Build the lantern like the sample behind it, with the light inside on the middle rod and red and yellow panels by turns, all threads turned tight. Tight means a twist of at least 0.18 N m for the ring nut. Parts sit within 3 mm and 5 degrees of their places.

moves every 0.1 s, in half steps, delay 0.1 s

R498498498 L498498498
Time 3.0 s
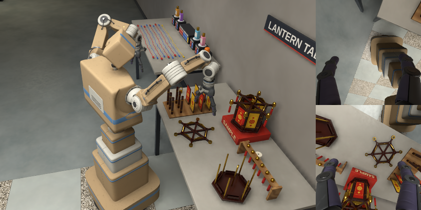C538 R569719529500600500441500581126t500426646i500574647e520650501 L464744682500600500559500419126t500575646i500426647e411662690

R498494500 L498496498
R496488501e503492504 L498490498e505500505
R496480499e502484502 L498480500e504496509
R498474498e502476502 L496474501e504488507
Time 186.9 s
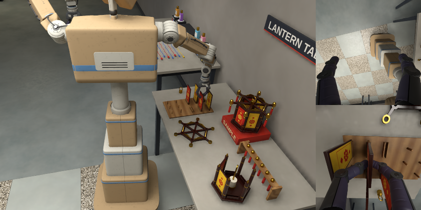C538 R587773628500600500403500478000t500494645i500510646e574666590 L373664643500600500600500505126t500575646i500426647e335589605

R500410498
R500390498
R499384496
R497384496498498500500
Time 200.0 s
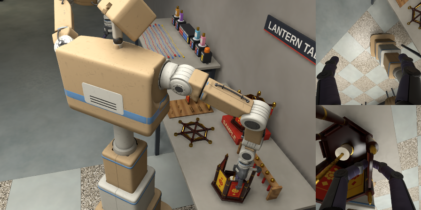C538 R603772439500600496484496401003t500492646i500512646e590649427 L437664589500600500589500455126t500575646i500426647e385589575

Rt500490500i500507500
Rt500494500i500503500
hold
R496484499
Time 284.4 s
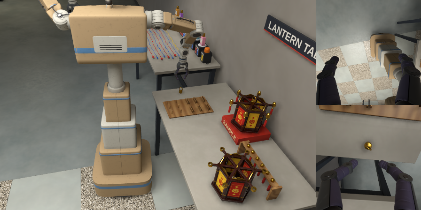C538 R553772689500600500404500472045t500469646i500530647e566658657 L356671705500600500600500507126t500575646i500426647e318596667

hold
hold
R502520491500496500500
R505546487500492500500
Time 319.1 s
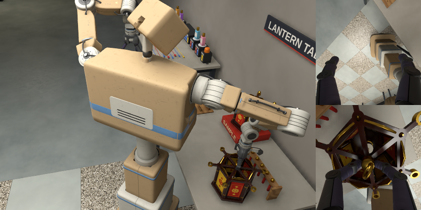C538 R606756457499600500453499412022t500479645i500518646e623650419 L466671576500600500589500455126t500575646i500426647e414596562

R500496498500618498500
R500496498500616500500
R500498498500616500500
R500498498500616500500
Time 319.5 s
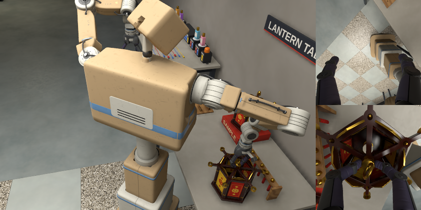C538 R606756457500600500403500474022t500480645i500519646e623649419 L466671576500600500589500455126t500575646i500426647e414596562

R500496498498616498500
R500496498500614500500
R500498498500614500500
R499498496500616500500
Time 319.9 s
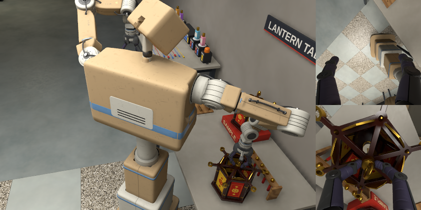C538 R606756457500600500416500554022t500480645i500519646e623650419 L466671576500600500589500455126t500575646i500426647e414596562

R499498496500616498500
R499496496500618498500
R499496496498614500500
R499498496500614500500
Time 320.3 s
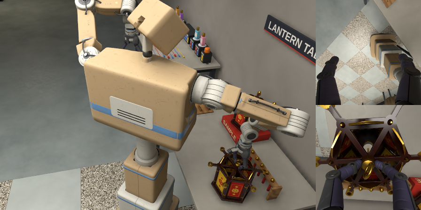C538 R606756457500600500482500598022t500480645i500519646e622650419 L466671576500600500589500455126t500575646i500426647e414596562

R499498496500616500500
R499496496500614500500e503494505
R499496496500614500500
R499498496500614500500
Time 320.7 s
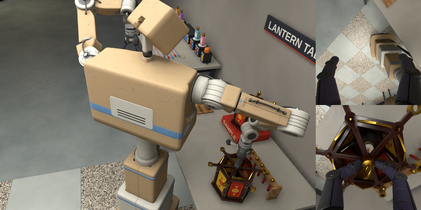C538 R606756457500600500560500580022t500480645i500519646e622650419 L466671576500600500589500455126t500575646i500426647e414596562

R499498496498614500500
R497496496498576500500
R497496496500534500500
hold
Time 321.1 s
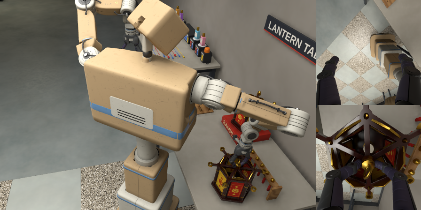C538 R606756457500600500596500527022t500480645i500519646e623650419 L466671576500600500589500455126t500575646i500426647e414596562

hold
Rt500511496i500482493
Rt500505499i500492498
Rt500499500i500501500
Rt500497500i500503500
Rt500496500i500504500
R498498498t500494500i500506500
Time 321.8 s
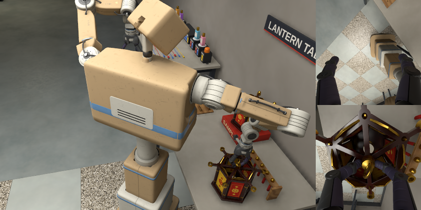C538 R606756457500600500596500526026t500478646i500521646e622650419 L466671576500600500589500455126t500575646i500426647e414596562

Rt500496500
hold
R498498500500496500500
R498498498500462500500
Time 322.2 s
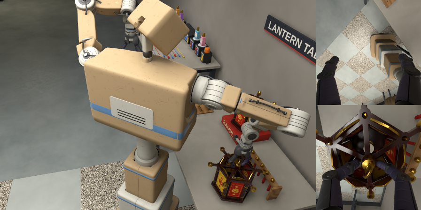C538 R606756457499600500596501526037t500473646i500526646e622650419 L466671576500600500589500455126t500575646i500426647e414596562

R498496498500420500500
R498496498500392500500
R498496498500384500500
R498498498502386500500
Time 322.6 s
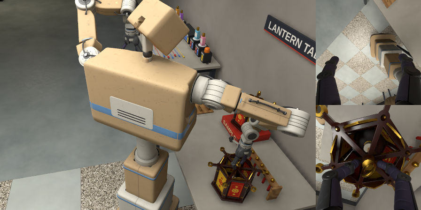C538 R606756457499600499573501568037t500473646i500527646e622650419 L466671576500600500589500455126t500575646i500426647e414596562

R496498499502386500500
R498498498500384500500
R498496498500386500500
R498496500500384500500
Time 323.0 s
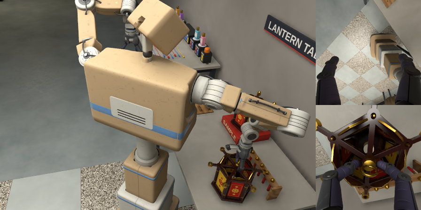C538 R606756457500600500501500600037t500473646i500527646e622650419 L466671576500600500589500455126t500575646i500426647e414596562

R498496498500384500500
R498498498500386500500
R498498498500386500500
R496498499500384500500
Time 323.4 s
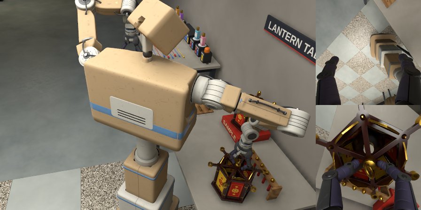C538 R606756457500600499427500569037t500473646i500527646e622650419 L466671576500600500589500455126t500575646i500426647e414596562

R498496500502386500500
R498496498502384500500
R498498498500384500500e504496507
R498498498500384500500
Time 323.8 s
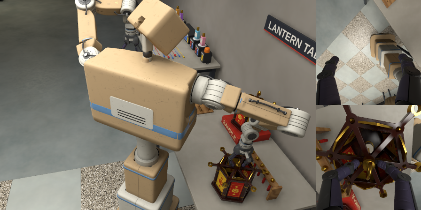C538 R606756457500600500400500493037t500473646i500527646e622650419 L466671576500600500589500455126t500575646i500426647e414596562

R498496500500384500500
R498496498500386500500
R498498498500384500500
R498498498500386500500
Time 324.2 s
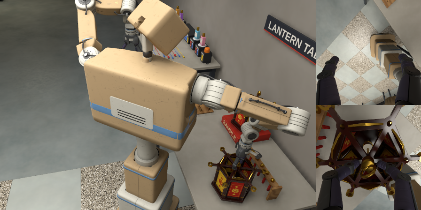C538 R606756457500600500438499422037t500473646i500527646e623649420 L466671576500600500589500455126t500575646i500426647e414596562

R498498498500382500500
R498496498502384500500
R498496498502386500500
R498496498500384500500
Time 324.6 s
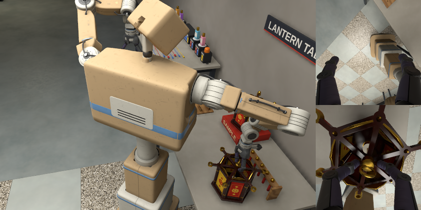C538 R606756457500600500515500401037t500473646i500527646e623649420 L466671576500600500589500455126t500575646i500426647e414596562

R498498498500386500500
R498498498500386500500
R498498498500386500500
R496496499500420500500
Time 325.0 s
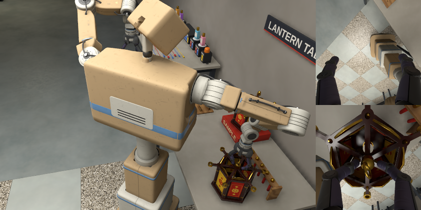C538 R606756457500600499582500443037t500473646i500527646e623649420 L466671576500600500589500455126t500575646i500426647e414596562

R498496498500464500500
hold
Rt500503500i500497500
Rt500504500i500495500
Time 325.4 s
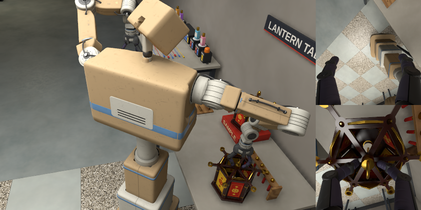C538 R606756457500600499597500476037t500473646i500527646e623649420 L466671576500600500589500455126t500575646i500426647e414596562

Rt500504500
Rt500504500i500495500
Rt500499500i500495500
Rt500499500i500495500
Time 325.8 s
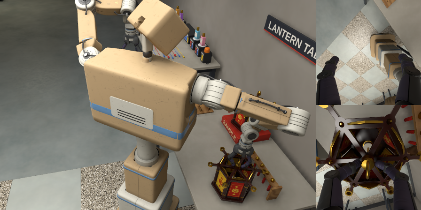C538 R606756457500600499597500476029t500476646i500522646e623649420 L466671576500600500589500455126t500575646i500426647e414596562

Rt500502499i500498499
Rt500507498i500492497
R496498499500502500500t500509498i500490496
R496498499500536500500t500507498
R498496500500580500500t500507498i500490497
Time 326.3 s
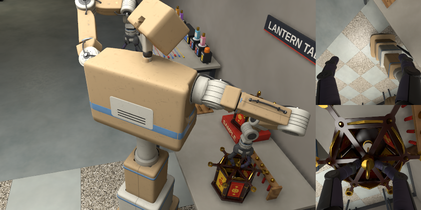C538 R606756457500600499596500472025t500478645i500519646e623649420 L466671576500600500589500455126t500575646i500426647e414596562

R498496500500606500500i500490497e503496504
R498498500500614498500t500508498i500489496
R500498500500614498500t500509497i500487495
R500496500500616498500t500511496i500485494
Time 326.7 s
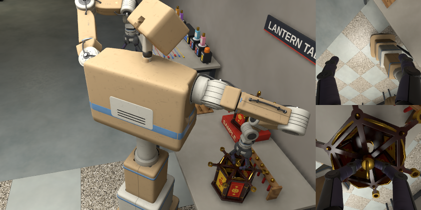C538 R606756457500600499552500414024t500478646i500519646e623649420 L466671576500600500589500455126t500575646i500426647e414596562

R502496500500616498500t500513496i500482493
R502498498500616498500t500514495i500480492
R502498498500614498500t500515495i500479492
R502496498500614498500t500514495
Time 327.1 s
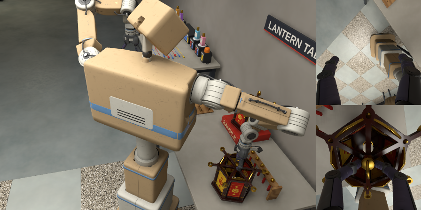C538 R606756457499600500472499404023t500479645i500518646e623650420 L465671576500600500589500455126t500575646i500426647e414596562

R501496496500614500500
R501498496500616500500
R501498496498616498500
R501498494498614498500
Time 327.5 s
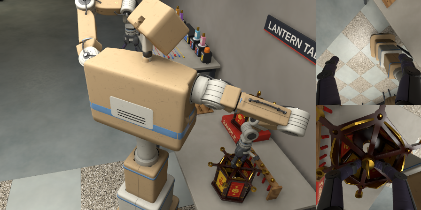C538 R606756458499600500411499455023t500479645i500519646e623650419 L466671576500600500589500455126t500575646i500426647e414596562

R501496494500614498500
R500496492500614500500e500496502
R498498492500614500500e503494504
R499498494498616500500
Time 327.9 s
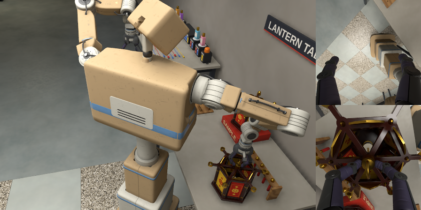C538 R606756458500600500406500535023t500479645i500519646e623650419 L466671576500600500589500455126t500575646i500426647e414596562

R497498495498614500500
R496498493498616500500
R494496493498616500500
R494496493498614500500
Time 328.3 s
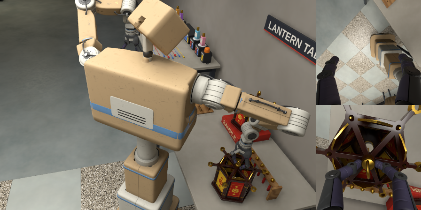C538 R607757458500600500462500592023t500479645i500519646e623650419 L466671576500600500589500455126t500575646i500426647e414596562

R495496495500614500500
R493496495500614500500
R493496495500614500500
R493496497498616500500
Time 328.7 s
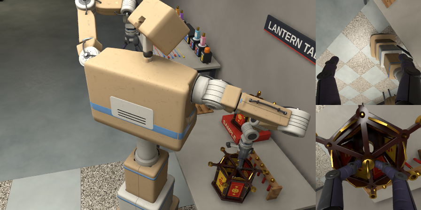C538 R607757457500600500541500591023t500479645i500519646e622650419 L466671576500600500589500455126t500575646i500426647e414596562

R493496497498616500500
R494496499500614500500
R494496499500576500500
R494496499500536500500
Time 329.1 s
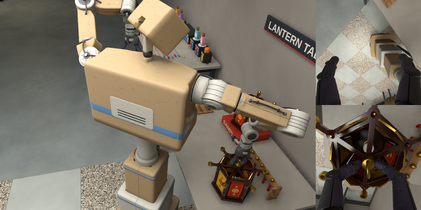C538 R607757457500600499594500535023t500479645i500519646e622650419 L466671576500600500589500455126t500575646i500426647e414596562

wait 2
Rt500512496i500482493
Rt500505499i500492498
Rt500499500i500501500
Rt500497500i500503500
Rt500495500i500504500
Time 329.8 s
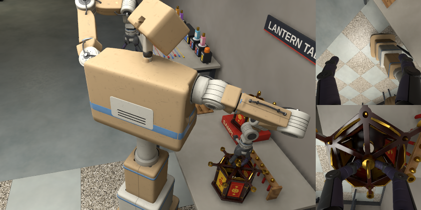C538 R606756457500600499596500527025t500478646i500520647e622650419 L466671576500600500589500455126t500575646i500426647e414596562

Rt500494500i500506500
Rt500497500i500506500
Ri500504500
R500498498500498500500i500501500
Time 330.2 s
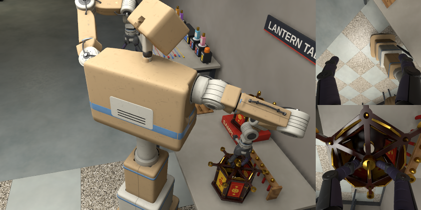C538 R606756457500600499596500527037t500473646i500526647e622650419 L466671576500600500589500455126t500575646i500426647e414596562

R498496498500488500500
R496496501500474500500
R496496501502452500500
R498496500502432500500
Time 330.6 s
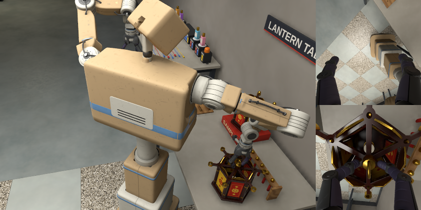C538 R606756457500600499594501535038t500473646i500527647e622650419 L466671576500600500589500455126t500575646i500426647e414596562

R498496498500412500500
R498498498500396500500
R498498498500386500500
R498498498500384500500
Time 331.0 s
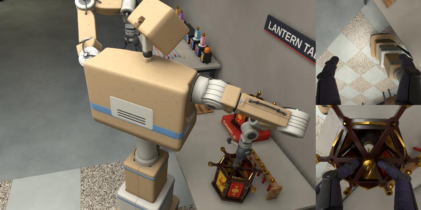C538 R606756457500600500558500582038t500473646i500527647e622650419 L466671576500600500589500455126t500575646i500426647e414596562

R498496498500384500500e504496507
R498498498500384500500
R498496500502388500500
R498498498500386500500
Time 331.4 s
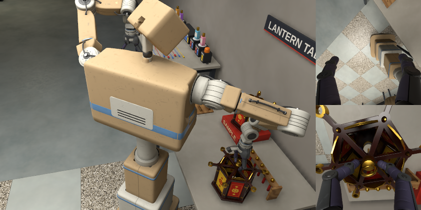C538 R606756457500600500479500598038t500473646i500527647e623650419 L466671576500600500589500455126t500575646i500426647e414596562

R498496498500386500500
R498498498500386500500
R498496498500384500500
R498498498500386500500
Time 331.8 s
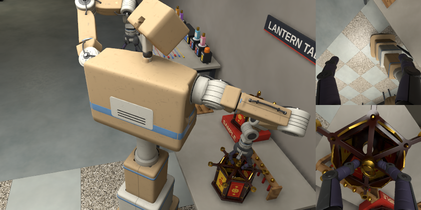C538 R606756457500600500414500551038t500473646i500527647e623650419 L466671576500600500589500455126t500575646i500426647e414596562

R498498500502386500500
R498498498502386500500
R498496498500386500500
R496496499500386500500
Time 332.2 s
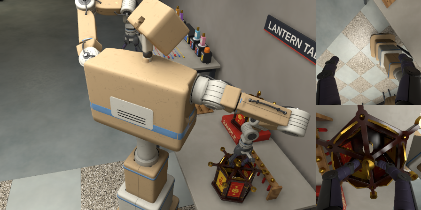C538 R606756457500600500404500471038t500473646i500527647e623650419 L466671576500600500589500455126t500575646i500426647e414596562

R498496498500386500500
R498498498502386500500
R498498498502386500500e502496508
R498498498500384500500
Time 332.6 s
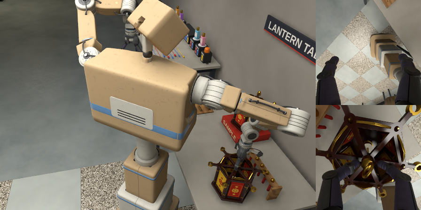C538 R606756457499600500455500411038t500473646i500527647e623650419 L466671576500600500589500455126t500575646i500426647e414596562

R498496500500384500500
R498498498502382500500
R498496498502386500500
R498496498500386500500
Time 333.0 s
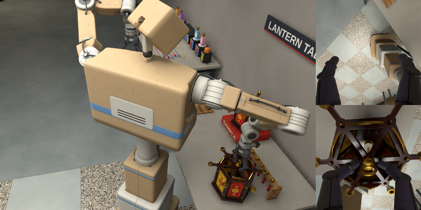C538 R606756457499600500536500407038t500473646i500527647e623649420 L466671576500600500589500455126t500575646i500426647e414596562

R498496500500384500500
R498498498502388500500
R498498498502424500500
R498498498500468500500
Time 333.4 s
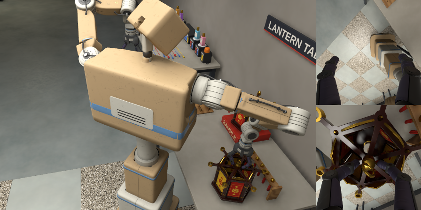C538 R606756457500600500593500463038t500473646i500527647e623649420 L466671576500600500589500455126t500575646i500426647e414596562

hold
Rt500503500i500496500
Rt500504500i500495500
Rt500504500i500495500
